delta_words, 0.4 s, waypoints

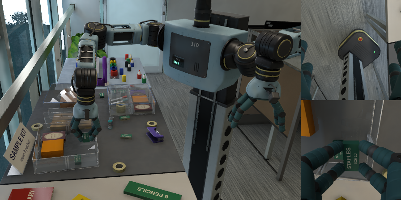R -210 561 881, -6 100 -1, 96 6 27, 18, tips 19 -17 130, 19 17 130, -19 18 130, -19 -16 130. L 313 388 707, 0 100 0, -100 0 8, 112, tips 19 66 131, 19 -66 131, -19 -66 131, -19 66 131. Base. Camera 1451, 2 42 91, 100 -4 0

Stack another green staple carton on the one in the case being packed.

R left 22 down 22 near 38 tipnear 1 cw 1 tipleft 1 close 15t500509497i500483493m500483493r500516493 L right 0 tipaway 0 B500500500
